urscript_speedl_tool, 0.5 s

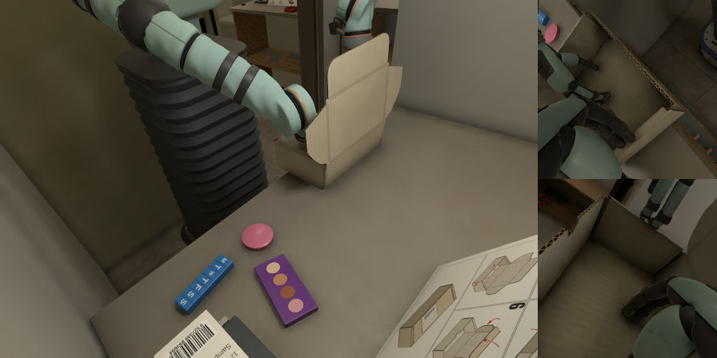R 76 432 576, -6 99 14, 89 -1 45, 51, tips 13 7 104, 18 71 105, 4 71 103. L 171 353 705, 39 89 25, 53 -44 73, 45, tips 13 -7 104, 17 -63 104, 3 -67 104. Base. Camera 1286, -8 63 77, 99 12 0

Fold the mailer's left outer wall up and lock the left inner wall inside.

speedl(in_tool([0.000, -0.001, 0.000, 0.00, 0.00, 0.00]), a=5) # right
rq_move(94) # right
set_thumb([0.000, 0.000, 0.000]) # right
set_index([0.000, 0.000, 0.000]) # right
set_middle([0.000, 0.000, 0.000]) # right
speedl(in_tool([0.001, -0.007, 0.009, 0.00, 0.00, 0.00]), a=5) # left
rq_move(66) # left
set_thumb([0.000, 0.000, 0.000]) # left
set_index([0.003, -0.021, -0.002]) # left
set_middle([0.001, -0.009, 0.002]) # left
set_base([0.000, 0.000, 0.000])
